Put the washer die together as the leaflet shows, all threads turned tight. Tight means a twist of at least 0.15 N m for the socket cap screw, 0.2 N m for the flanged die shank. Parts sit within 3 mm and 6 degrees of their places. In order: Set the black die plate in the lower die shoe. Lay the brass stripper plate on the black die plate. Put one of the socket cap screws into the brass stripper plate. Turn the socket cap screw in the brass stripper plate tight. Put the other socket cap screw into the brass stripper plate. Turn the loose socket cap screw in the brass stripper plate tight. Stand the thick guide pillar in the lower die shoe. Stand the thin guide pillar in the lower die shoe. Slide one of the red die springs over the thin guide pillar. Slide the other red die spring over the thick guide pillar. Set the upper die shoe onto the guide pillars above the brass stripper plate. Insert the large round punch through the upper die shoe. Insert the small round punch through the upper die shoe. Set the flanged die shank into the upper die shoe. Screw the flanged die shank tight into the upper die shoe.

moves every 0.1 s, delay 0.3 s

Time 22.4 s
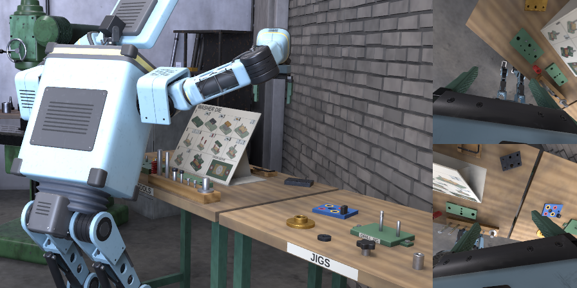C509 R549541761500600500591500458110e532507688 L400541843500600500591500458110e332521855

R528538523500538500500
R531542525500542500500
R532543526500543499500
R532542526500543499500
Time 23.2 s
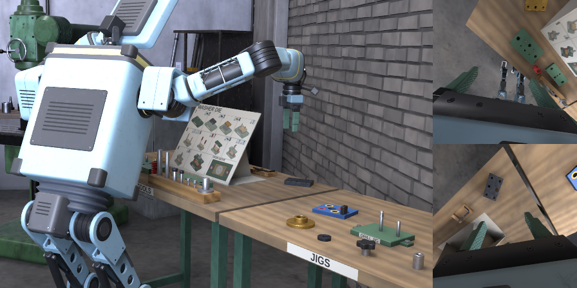C509 R570569779499600499515499401082e536502708 L400540843500600500591500458110e333521855

R514543512501520499500
R508548507500512499500
R504551504500505499500
R502543501e504518513
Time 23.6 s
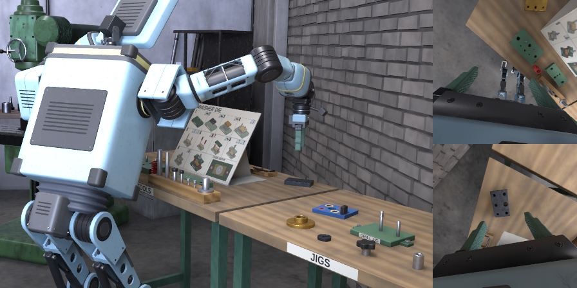C509 R580588787499600500468499405082e539507725 L400541843500600500591500458110e332521855

R501530500e502512509
R500515500
hold
hold
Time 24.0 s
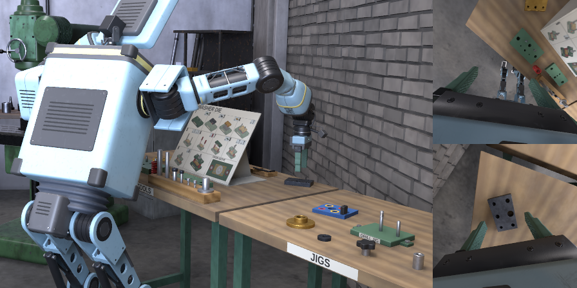C509 R581608789500600499461499408082e541516733 L400541843500600500591500458110e333521855

hold
hold
R499511502
R497521505
R498525504
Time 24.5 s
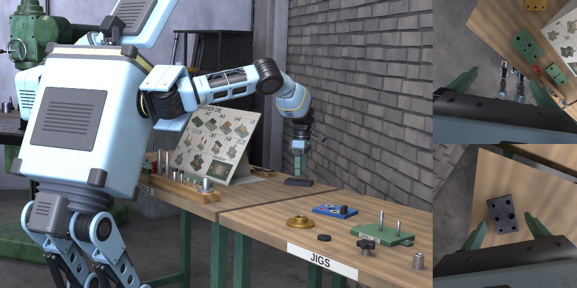C509 R581610789500600500461500408082e541517735 L400540843500600500591500458110e333521855

R499522502501500500500
R500513500
R500503500500500500460
R500500500500500500460
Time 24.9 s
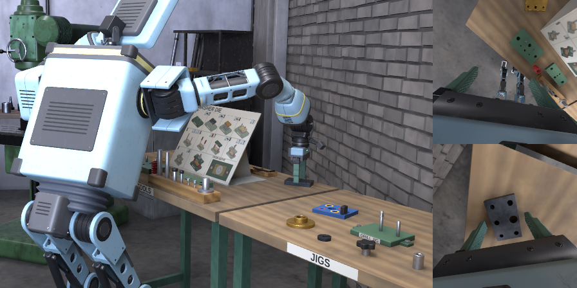C509 R580619790500600500461500408082e542521738 L400541843500600500591500458110e333522855

R500500501500500500460
R500500500500500500460
R500499500500500500490
R500492500500500500490
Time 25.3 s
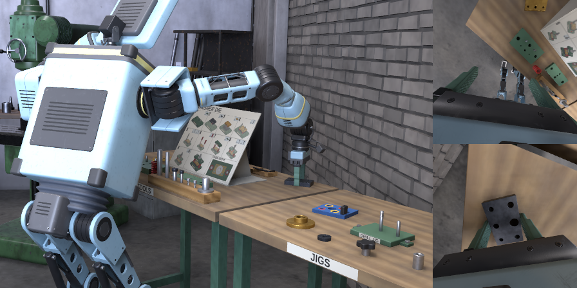C509 R580621790500600500461500408060e542523739 L400540843500600500591500458110e333521855

R500483500500500500490
R500472501
R499466501
R499470501
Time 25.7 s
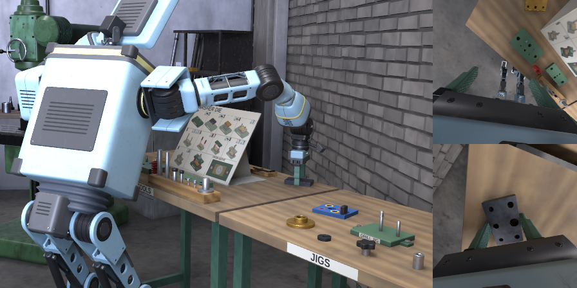C509 R580619790500600500461500408060e542522738 L400541843500600500591500458110e333522855

R500478500
R500489500
R500495500
hold
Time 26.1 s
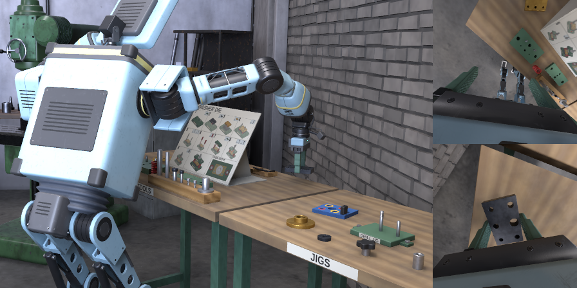C509 R580607790500600500461500408060e541516735 L400540843500600500591500458110e333521855

hold
R499485501
R498471500
R494459498e495479487
R487457492e494476481
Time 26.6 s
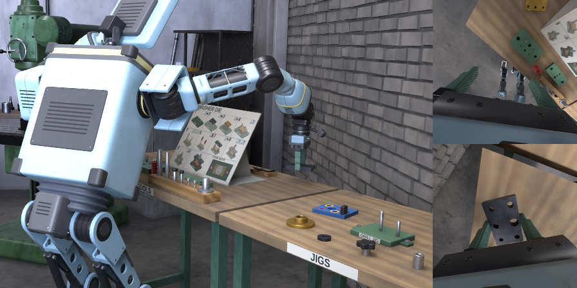C509 R580606790500600500461500408060e541515734 L400541843500600500591500458110e333522855

R477462487e493477471
R467470481500500501500e492480463
R459476476e490482459
R454478474e488483457
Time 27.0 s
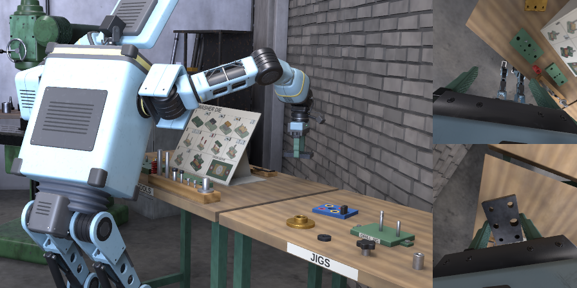C509 R578591789500600500461500408060e539507728 L400540843500600500591500458110e332521855

R451479473e485484457
R452479473500499500500e483485462
R453480473e480484464
R455480474e478483468
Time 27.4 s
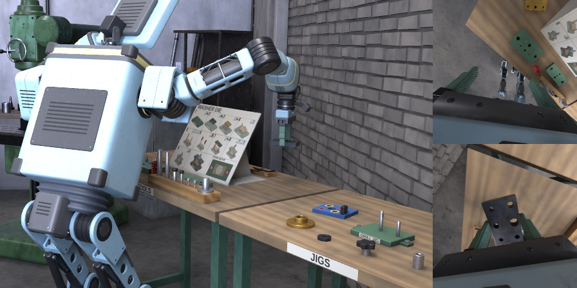C509 R562580779500600500461500408060e535499711 L400541843500600500591500458110e333521855

R464484479500500501500e480486475
R474488485
R486493492
hold
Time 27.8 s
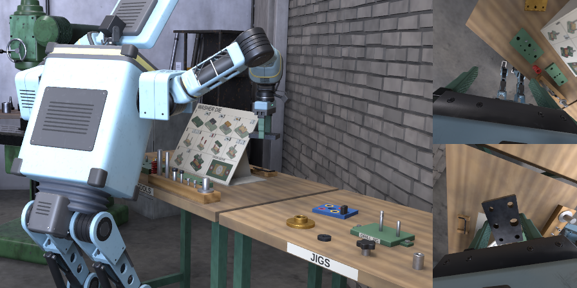C509 R542572767501600500462501408060e527493695 L400540843500600500591500458110e332521855

hold
hold
hold
B500502501
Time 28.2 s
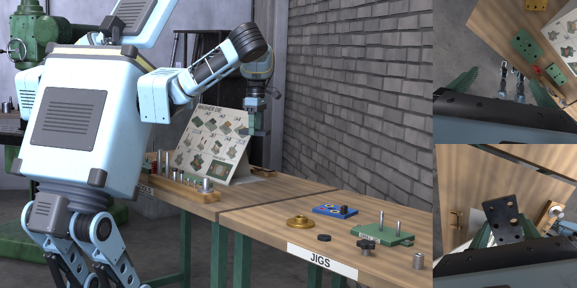C509 R535569762500600500461500408060e522490690 L400541843500600500591500458110e333522855

B500505502
B500509504
B500513505
B501516507
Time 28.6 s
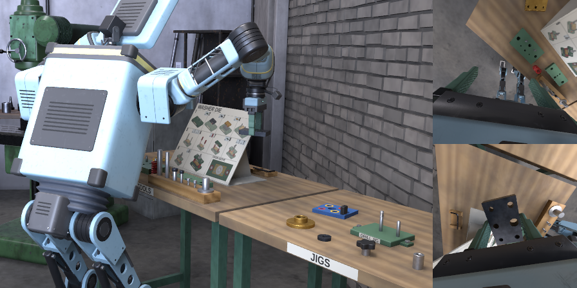C509 R535570763500600500462500408060e522490690 L400540843500600500591500458110e332521855

B501519508
B501523509
B501526510
B501528512
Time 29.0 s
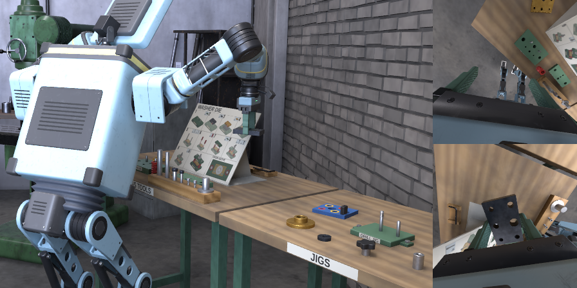C509 R529569768500600500463500407060e518490695 L392540845500600500591500460110e326521857

B501530513
B501533514
B501535514
B501536515
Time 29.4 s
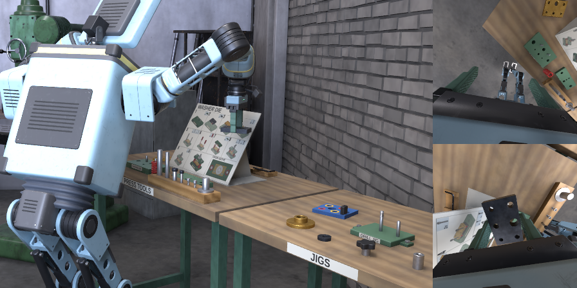C509 R517569777500600500466500406060e510490703 L378541850500600500593500463110e312521859

B501537515
B501538516
B501538516
B501538516
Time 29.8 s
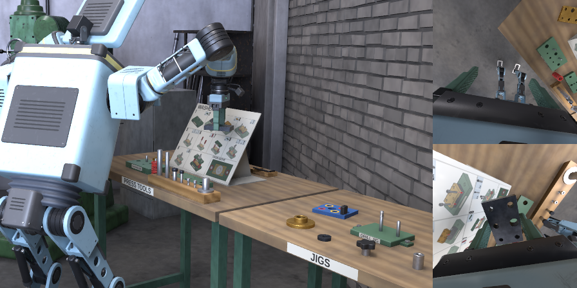C509 R501569790500600500471500404060e498490715 L359541856500600500594500467110e293521862

B501538516
B501538516
B501537515
B501536514
